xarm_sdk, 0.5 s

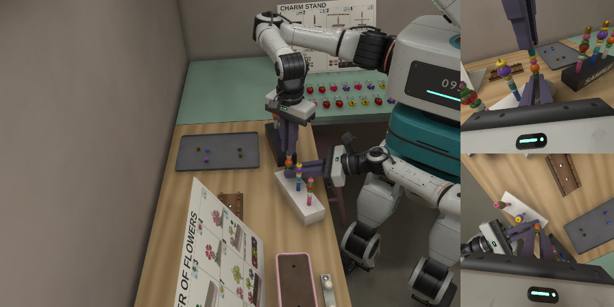R 341 -317 162, 0 -1 -100, -2 -100 1, 12. L 337 -316 65, 39 -85 -35, -91 -41 0, 11. Base. Camera 1020 138 864, -53 -54 -66, -66 75 -9
right.set_servo_cartesian([341.0, -316.8, 161.9, 179.7, -0.1, -1.1])
right.set_gripper_position(80)
left.set_servo_cartesian([337.1, -315.8, 64.7, 179.5, -69.6, -65.0])
left.set_gripper_position(74)
base.move(0.0, 0.0, 0.0)

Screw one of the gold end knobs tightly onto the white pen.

right.set_servo_cartesian([339.8, -319.1, 160.8, 180.1, -0.1, -62.1])
right.set_gripper_position(0)
left.set_servo_cartesian([337.4, -315.9, 63.8, 179.8, -69.3, -65.2])
left.set_gripper_position(57)
base.move(0.3, 0.0, 0.0)
